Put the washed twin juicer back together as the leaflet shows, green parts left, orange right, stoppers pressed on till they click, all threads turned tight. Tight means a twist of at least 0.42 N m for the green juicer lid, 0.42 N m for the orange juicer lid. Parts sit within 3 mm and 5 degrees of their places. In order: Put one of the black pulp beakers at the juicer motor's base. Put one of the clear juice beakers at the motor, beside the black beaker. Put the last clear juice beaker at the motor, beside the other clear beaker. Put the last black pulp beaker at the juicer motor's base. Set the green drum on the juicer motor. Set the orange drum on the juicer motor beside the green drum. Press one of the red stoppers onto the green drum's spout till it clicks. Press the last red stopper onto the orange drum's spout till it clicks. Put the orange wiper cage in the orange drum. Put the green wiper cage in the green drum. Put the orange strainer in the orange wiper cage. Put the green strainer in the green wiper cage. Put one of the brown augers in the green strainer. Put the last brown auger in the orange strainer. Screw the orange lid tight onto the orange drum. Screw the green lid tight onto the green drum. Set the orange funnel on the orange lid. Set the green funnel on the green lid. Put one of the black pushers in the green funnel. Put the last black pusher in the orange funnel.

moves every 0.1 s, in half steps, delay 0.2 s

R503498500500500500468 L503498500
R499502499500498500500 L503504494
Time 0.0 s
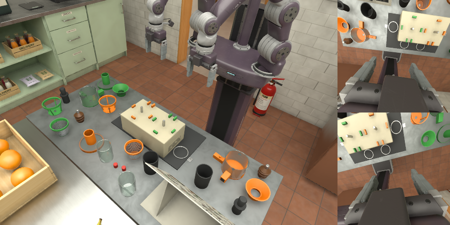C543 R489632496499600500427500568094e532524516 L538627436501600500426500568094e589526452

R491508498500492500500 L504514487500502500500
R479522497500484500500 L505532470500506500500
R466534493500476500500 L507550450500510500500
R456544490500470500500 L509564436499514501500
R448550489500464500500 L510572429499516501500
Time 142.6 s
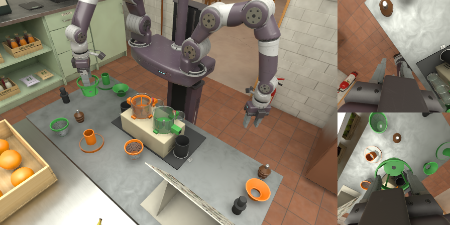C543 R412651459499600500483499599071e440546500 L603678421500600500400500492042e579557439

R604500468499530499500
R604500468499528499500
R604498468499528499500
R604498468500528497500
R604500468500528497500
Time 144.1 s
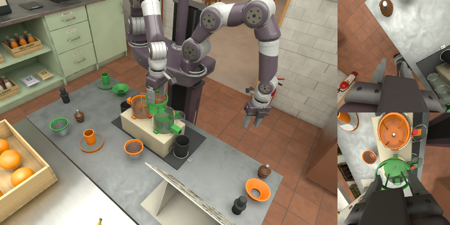C543 R495652432499600500558500581071e479551485 L603678421500600500400500492042e579557439

R511552497
R500550500
R499534499
R499518501
R499508501
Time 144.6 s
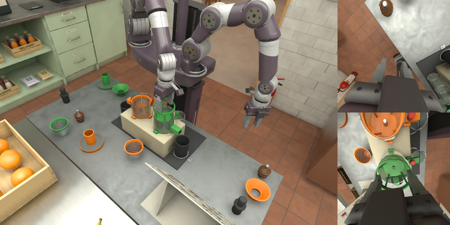C543 R502663430499600500563500578071e485559479 L603678421500600500400500492042e579557439

R499502501
hold
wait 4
R496498502
hold
hold
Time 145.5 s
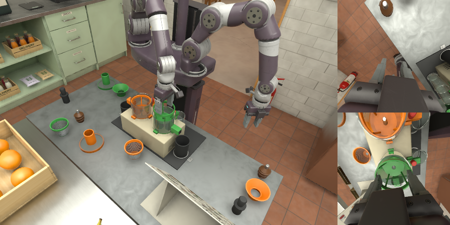C543 R502665430500600500563500578071e485560478 L603678421500600500400500492042e579557439

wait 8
R499500501
R500504500
R501508499
R501510499
R501510499
R500510500
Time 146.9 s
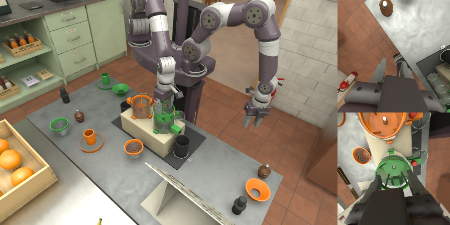C543 R502666430500600500563500578071e486561478 L603678421500600500400500492042e579557439

R499510501
R496510502
R497510500
R499510501
R499510501
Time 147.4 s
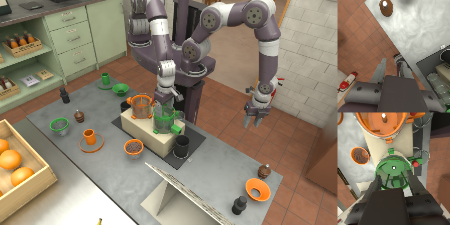C543 R502669429500600500563500578071e486563476 L603678421500600500400500492042e579557439

R497510503
R497510503
R499510501
R499510501
R499510501
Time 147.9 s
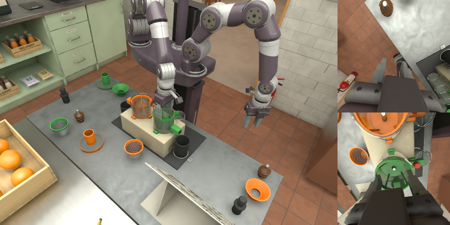C543 R502672429500600500563500578071e486565475 L603678421500600500400500492042e579557439

R499510501
R499508501
R499508501
R499508501
R499498501
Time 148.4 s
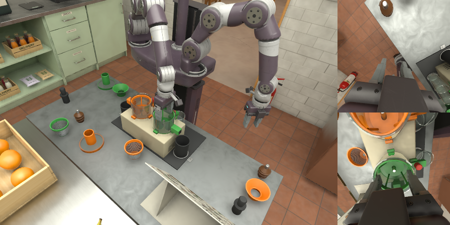C543 R502675429500600500563500578071e487567474 L603678421500600500400500492042e579557439

hold
hold
hold
hold
hold
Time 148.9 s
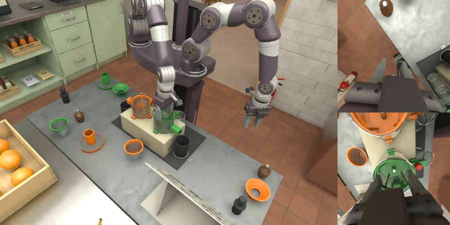C543 R502675429500600500563500578071e487567474 L603678421500600500400500492042e579557439

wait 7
R499500501
R499498501500500500490
R499496501500500500490
R499496501500500500494
hold
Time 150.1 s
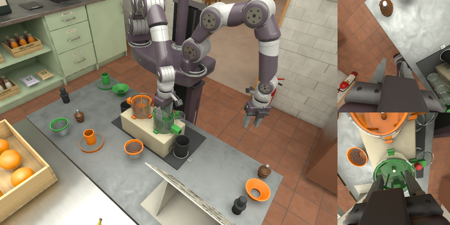C543 R502675429500600500563500578061e487567474 L603678421500600500400500492042e579557439

hold
hold
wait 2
R499484501
R496470502500500500488
R480466504500494500500
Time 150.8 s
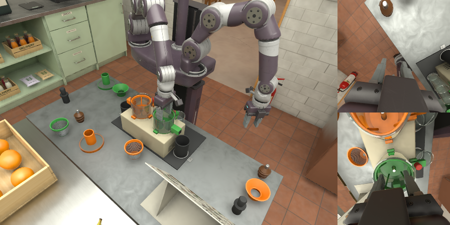C543 R502674429499600500563500578054e487567474 L603678421500600500400500492042e579557439

R459468506501486499500
R434478502501476499500
R413490495500466500500
R410500481500462500500
R415510469500462500500
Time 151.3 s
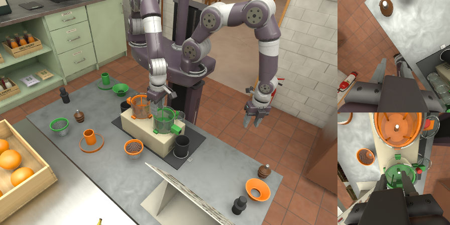C543 R492667430500600500552500585042e481561477 L603678421500600500400500492042e579557439

R425532454500462500500
R436554443500462500500
R449574438499466501500
R460584440499472501500
R472586451497478500500
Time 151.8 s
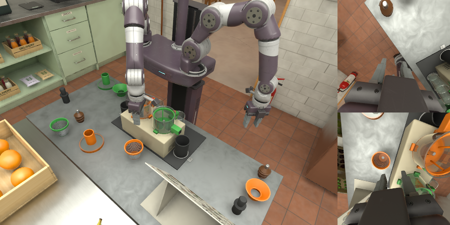C543 R472675418501600501519499598042e470568469 L603678421500600500400500492042e579557439

R483580466497486500500
R492562482497492500500
R498542496
R501522501
R501510501
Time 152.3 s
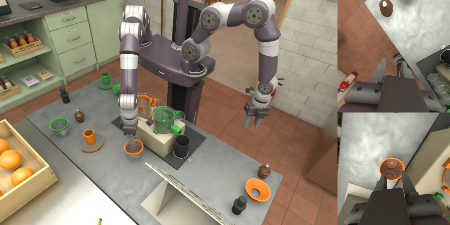C543 R466695408501600501504499600042e466590459 L603678421500600500400500492042e579557439

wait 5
R500498503
hold
hold
R500500503
hold
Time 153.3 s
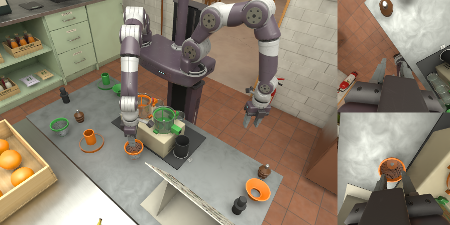C543 R466697408500600500505500600042e466593459 L603678421500600500400500492042e579557439

hold
R500508500
R500518497
R501532496
R500538494
R500534497
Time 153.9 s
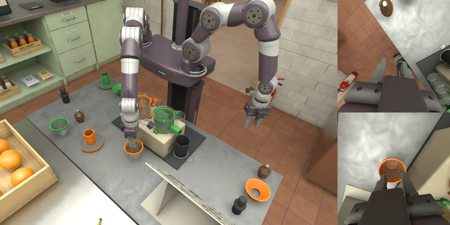C543 R467700408500600500505500600042e466595458 L603678421500600500400500492042e579557439

R499522499
R499510501
R500504503499500501523
R500500503
R499500501
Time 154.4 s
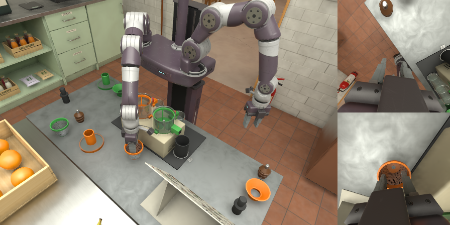C543 R467707407500600501505499600042e466603457 L603678421500600500400500492042e579557439

hold
hold
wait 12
R499486501
R496470504
R484442509
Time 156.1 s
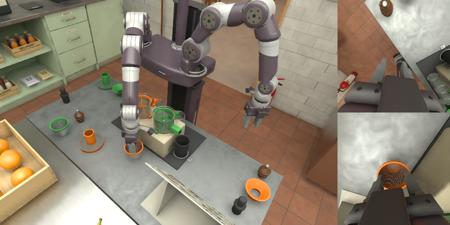C543 R467707407500600500505500600058e467603457 L603678421500600500400500492042e579557439

R470420516
R459406525
R453402531
R455402538501500499500
R460402542
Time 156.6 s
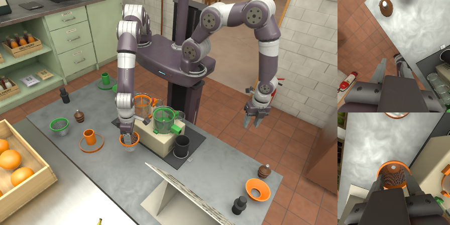C543 R461691410500600499505501600058e463587460 L603678421500600500400500492042e579557439

R469402550
R479402556
R494408564
R508414572
R528426579
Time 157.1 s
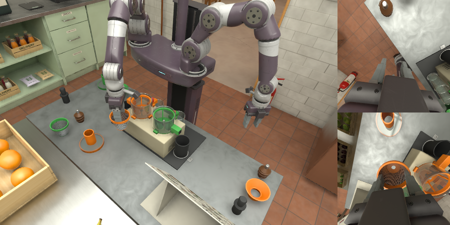C543 R452666421500600499505501600058e458563473 L603678421500600500400500492042e579557439

R546442584
R560458586
R568476583
R566506570
R555534555
